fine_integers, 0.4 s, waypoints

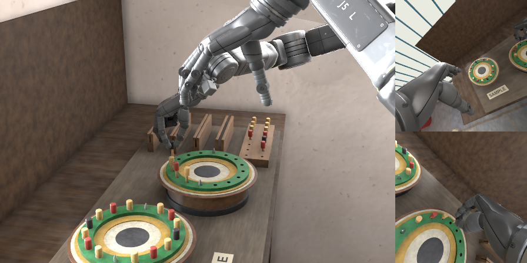R 582 -38 150, 3 0 -100, 99 13 3, 5, tips 15 37 125, 24 55 126, 6 59 125, -10 41 61, -22 40 55. L 414 319 394, 0 0 -100, -100 5 0, 96, tips 15 12 123, 21 -106 124, 4 -106 125, -13 -107 122, -28 -104 102. Base. Camera 347 998 620, 15 -91 -39, -99 -16 0
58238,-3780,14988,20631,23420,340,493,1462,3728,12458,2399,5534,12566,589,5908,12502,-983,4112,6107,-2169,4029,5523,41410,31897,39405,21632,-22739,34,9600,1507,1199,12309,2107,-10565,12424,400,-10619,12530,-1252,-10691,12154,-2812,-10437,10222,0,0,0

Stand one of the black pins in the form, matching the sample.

58168,-3898,14873,20637,23419,331,0,1433,4150,12349,2355,5298,12488,589,5646,12395,-997,4051,6138,-2140,4030,5516,41405,31895,39404,21635,-22741,28,9600,1507,1199,12309,2107,-10565,12424,400,-10618,12530,-1252,-10691,12154,-2812,-10437,10222,0,-3,1
